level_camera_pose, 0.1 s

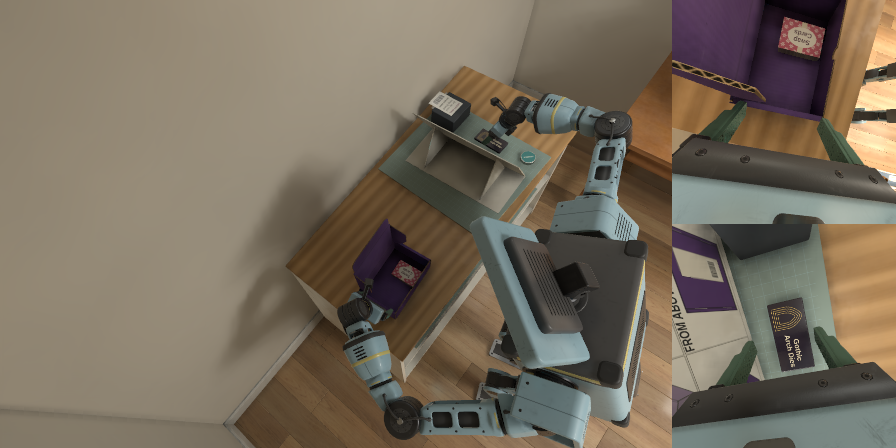R 382 1492 1066, -25 94 24, 68 0 73, 81. L -96 1456 403, 27 89 37, 81 0 -58, 100. Base. Camera 1562, -14 89 43, 99 16 0
R595873516475594524568500573081 L476864351527589537581500442100 B500500500

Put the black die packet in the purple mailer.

R596874517 L476865351
